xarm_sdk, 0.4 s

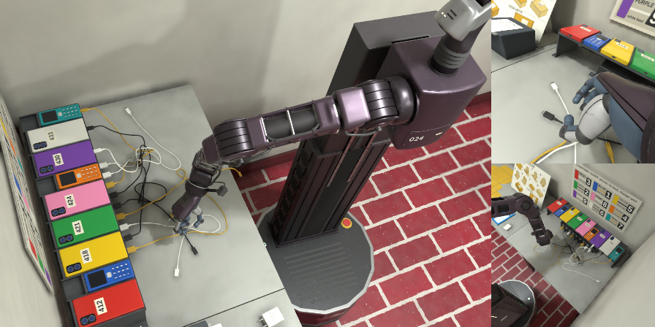R 51 -552 68, 40 13 -90, 31 -95 0, 12, tips 15 22 91, 15 57 92, 6 37 62, -9 34 56, -18 33 50. Base. Camera 644 -769 1450, -47 27 -84, 31 94 12
arm.set_servo_cartesian([50.8, -552.1, 68.2, -179.9, -25.2, 17.7])
arm.set_gripper_position(131)
arm.move_thumb(14.5, 22.1, 90.5)
arm.move_index(14.6, 57.3, 91.9)
arm.move_middle(5.7, 37.0, 62.0)
arm.move_ring(-8.5, 33.9, 55.6)
arm.move_little(-18.2, 32.6, 50.4)
base.move(0.0, 0.0, 0.0)

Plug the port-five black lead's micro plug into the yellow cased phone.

arm.set_servo_cartesian([76.8, -551.1, 39.1, -180.2, -25.0, 16.2])
arm.set_gripper_position(84)
arm.move_thumb(14.5, 25.6, 89.0)
arm.move_index(14.6, 53.8, 90.4)
arm.move_middle(5.7, 36.7, 61.7)
arm.move_ring(-8.5, 33.9, 54.1)
arm.move_little(-17.6, 32.5, 49.4)
base.move(0.0, -0.2, 0.0)
